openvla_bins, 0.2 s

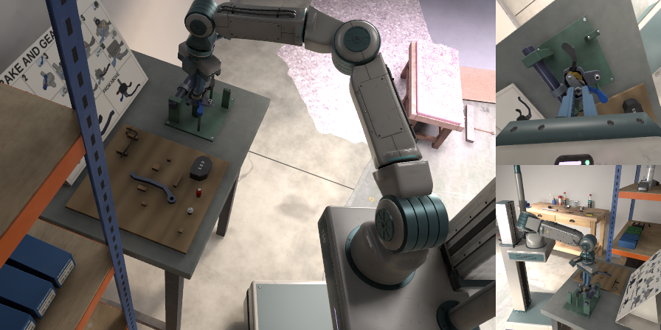R -136 -210 1236, -15 57 81, 71 63 -32, 12. Base. Camera 1861, 14 -58 -80

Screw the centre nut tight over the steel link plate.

128 128 128 116 179 200 0 128 128 128
